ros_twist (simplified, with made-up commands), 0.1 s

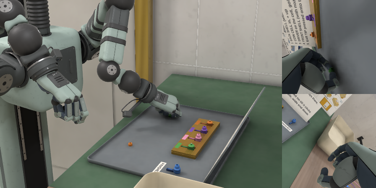R 455 -308 175, 1 1 -100, 100 0 1, 10, tips 14 23 90, 14 56 92, 6 36 62, -8 34 55. L 444 163 8, -11 66 -74, -99 -16 0, 2, tips 14 -27 91, 15 -48 93, 6 -36 62, -8 -34 55. Base. Camera 1019 -879 549, -52 78 -36, 84 55 -1

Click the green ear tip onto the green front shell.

right_twist: {linear: {x: 0.000, y: 0.000, z: 0.000}, angular: {x: 0.00, y: 0.00, z: 0.00}}
right_gripper: {position: 0.010}
right_thumb: {thumb_x: 0.000, thumb_y: 0.000, thumb_z: 0.000}
right_index: {index_x: 0.000, index_y: 0.000, index_z: 0.000}
right_middle: {middle_x: 0.000, middle_y: 0.000, middle_z: 0.000}
right_ring: {ring_x: 0.000, ring_y: 0.000, ring_z: 0.000}
left_twist: {linear: {x: -0.002, y: -0.003, z: 0.008}, angular: {x: 0.00, y: 0.00, z: 0.00}}
left_gripper: {position: 0.003}
left_thumb: {thumb_x: -0.002, thumb_y: -0.017, thumb_z: -0.004}
left_index: {index_x: 0.000, index_y: 0.012, index_z: 0.001}
left_middle: {middle_x: 0.000, middle_y: 0.000, middle_z: -0.016}
left_ring: {ring_x: 0.000, ring_y: 0.000, ring_z: 0.000}
cmd_vel: {linear: {x: 0.000, y: 0.000}, angular: {z: 0.00}}
